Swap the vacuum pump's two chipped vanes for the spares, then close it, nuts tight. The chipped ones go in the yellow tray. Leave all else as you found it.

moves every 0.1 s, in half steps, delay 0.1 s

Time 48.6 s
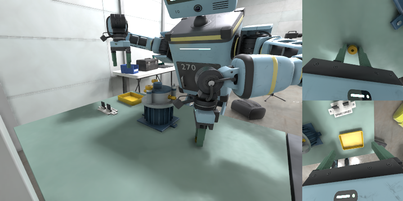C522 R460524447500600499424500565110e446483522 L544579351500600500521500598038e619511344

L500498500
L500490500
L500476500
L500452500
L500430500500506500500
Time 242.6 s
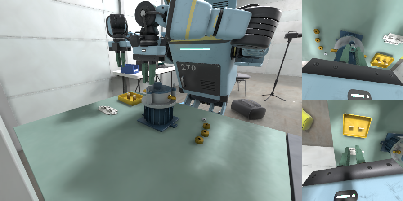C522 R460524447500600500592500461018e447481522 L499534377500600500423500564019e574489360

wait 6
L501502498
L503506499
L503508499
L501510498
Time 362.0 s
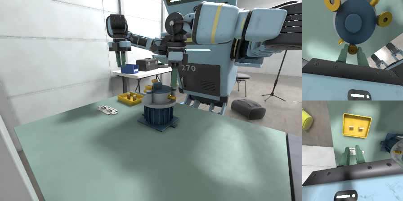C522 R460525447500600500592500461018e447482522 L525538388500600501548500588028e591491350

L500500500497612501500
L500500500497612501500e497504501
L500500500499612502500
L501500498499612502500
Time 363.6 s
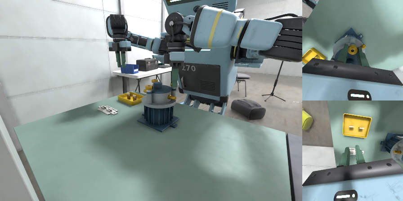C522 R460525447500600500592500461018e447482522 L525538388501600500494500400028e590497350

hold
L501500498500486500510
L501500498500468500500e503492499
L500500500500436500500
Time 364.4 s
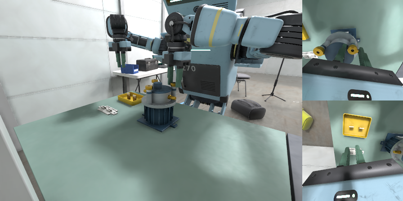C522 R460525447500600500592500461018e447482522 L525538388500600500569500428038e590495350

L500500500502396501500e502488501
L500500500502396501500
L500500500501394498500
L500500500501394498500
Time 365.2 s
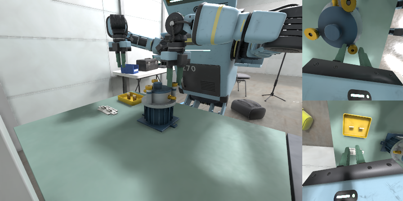C522 R460524447500600500592500461018e447482522 L525538388500600500572500569038e591491350

L500500500502394501500e502490501
L500500500502396501500
L500500500503396499500e504484500
L500500500503394499500
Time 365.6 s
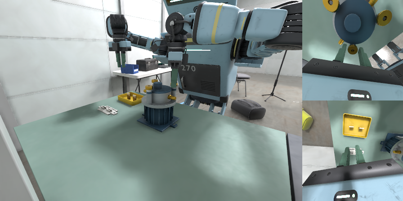C522 R460525447500600500592500461018e447482522 L525538388499600500503500600038e592489350

L500500500500394500500
L500500500500396500500
L500500500500396500500e501484503
L500500500502394501500
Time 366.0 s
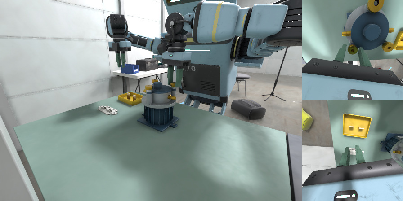C522 R460524447500600500592500461018e447482522 L525538388500600499431500572038e592486350

L500500500502394501500
L501500498503396499500
L500500500500396500500e501486503
L500500500500396500500
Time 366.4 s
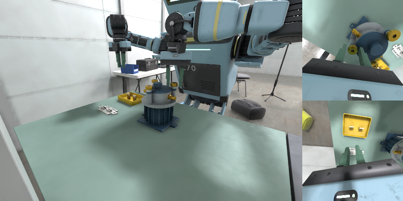C522 R460525447500600500592500461018e447482522 L525538387500600499400500503038e592484351

L499500502502400501500e503482504
L500500500502424501500
L500500500500456500478
L500500500500492500500
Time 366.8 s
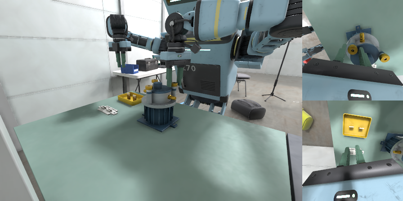C522 R460524447500600500592500461018e447482522 L525538388500600500414500449038e592481351

L500500500500524500500
L500500500500562500500
L500500500500592500500e499512497
L500500500498606499500
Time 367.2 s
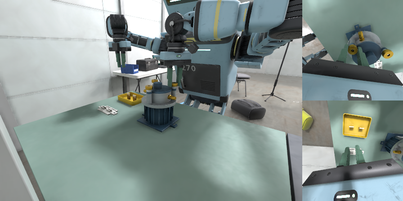C522 R460524447500600500592500461018e447482522 L525538388500600500400500497027e592483351

L500500500498608499500
L500500500498608499500e499514497
L500500500500608500500
L500500500497608501500e498508499
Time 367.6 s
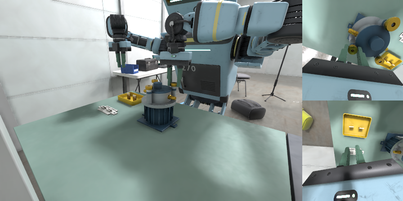C522 R460525447500600500592500461018e447482522 L525538388500600500422500563027e592487350

L500500500497608501500
L500500500500610500500
L500500500500610500500e498510499
L500500500498608499500
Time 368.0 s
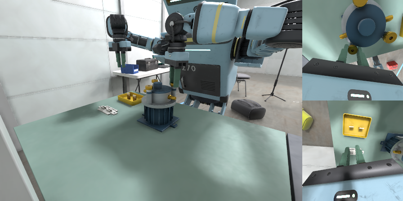C522 R460525447500600500592500461018e447482522 L525538388500600500492500600027e592489350

L500500500497608501500
L500500500497608501500e498510499
L500500500497608501500
L500500500497608501500
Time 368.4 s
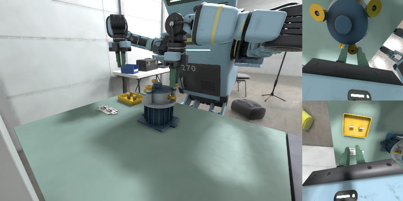C522 R460525447500600500592500461018e447482522 L525539388500600501573499568027e591491350

L500500500497608501500e497504501
L500500500497608501500
L500500500499608502500
L500500500499608502500e501508498
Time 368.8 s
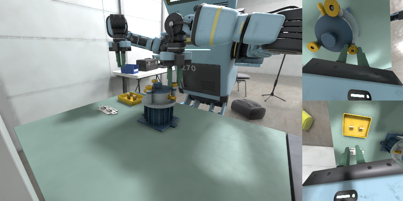C522 R460525447500600500592500461018e447482522 L525539388501600501600499504027e590493350

L500500500499608502500
L500500500499608502500
L500500500499604502500e500504500
L500500500499578502500
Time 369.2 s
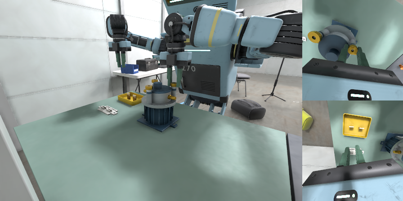C522 R460524447500600500592500461018e447482522 L525539388501600500574499432027e590495350

R500500500 L500500500500500500500
hold
hold
hold
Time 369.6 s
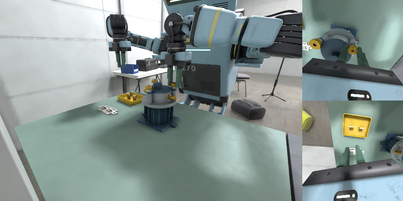C522 R460524447500600500592500461018e447482522 L525539388501600500573499432027e590495350

hold
L500500500500500500500
L500500500500508500500
L500500500500520500500
L500500500500528500500
L500500500500526500500
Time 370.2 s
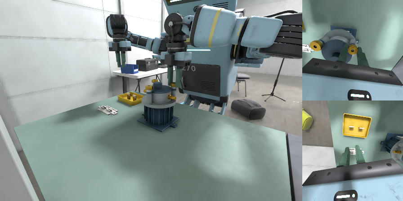C522 R460524447500600500592500461018e447482522 L525539388501600500564499423027e590495350

L500500500500518500500
hold
hold
L500500500500502500511
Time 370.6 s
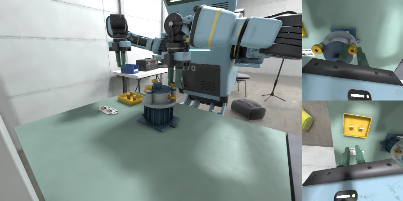C522 R460524447500600500592500461018e447482522 L525539388501600500560499420027e590496350

hold
hold
hold
L500498500
L502488501
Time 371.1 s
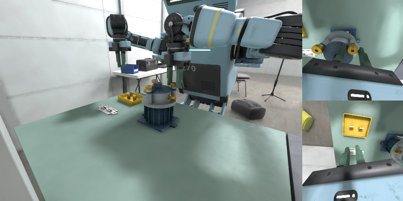C522 R460524447500600500592500461018e447482522 L525539388501600500560499420038e590496350

L503476499500500500522
L511462492500494500500
L525456481500486500500e530456493
L551464465500474500500e560454483
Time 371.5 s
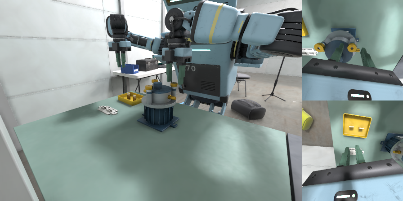C522 R460525447500600500592500461018e447482522 L527531386501600500563500423060e593490349

L572476449500462500500e588474477
L586486440500454500500e601490477
L589490439501452498500e603498482
L587490438501454498500e602504488
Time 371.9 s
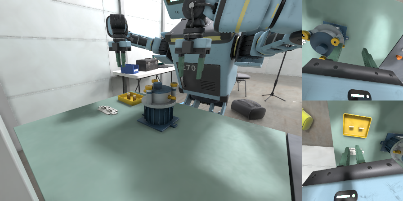C522 R460525447500600500592500461018e447482522 L542528376501600500582500443060e613487345

L587488438500454500500e603506496
L587490438500452500500e604504503
L587492438500452500500e600506510
L580490444501458498500e588510513
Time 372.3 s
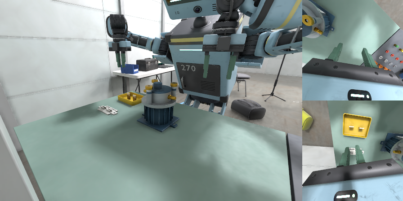C522 R460524447500600500592500461018e447482522 L561525363500600501597500475060e636488345

L568492454501464498500e571506515
L548494466500474500500e549502513
L529498479498484499500
L512498490
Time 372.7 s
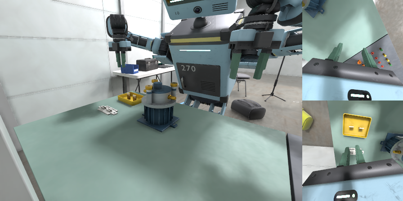C522 R460524447500600499592500461018e447482522 L575524353500600501600500500060e648489348

hold
hold
hold
hold
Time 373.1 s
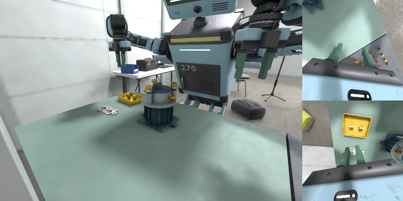C522 R460524447500600500592500461018e447482522 L575524353501600501600499500060e648490348

hold
hold
hold
hold
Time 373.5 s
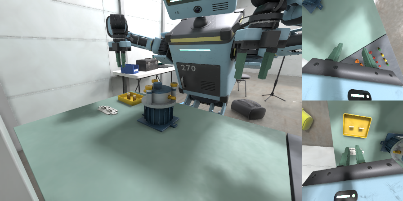C522 R460524447500600500592500461018e447482522 L575524353501600501600499500060e648489348

hold
hold
hold
hold
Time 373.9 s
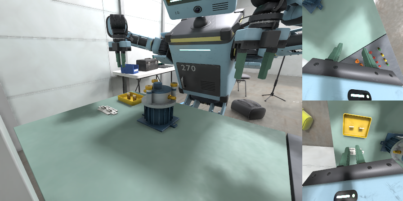C522 R460524447500600500592500461018e447482522 L575524353501600501600499500060e648489348

done
